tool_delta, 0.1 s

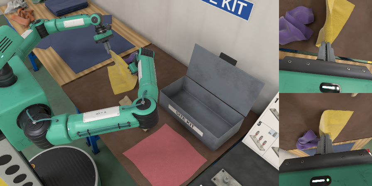R -48 880 1024, -31 87 39, -79 -1 -61, 2. L -209 877 1233, 31 87 -39, -78 0 -62, 2. Base. Camera 1012, -1 71 70, 100 2 0

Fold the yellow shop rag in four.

R502501503500501500498 L500499504500500500503 B500500500
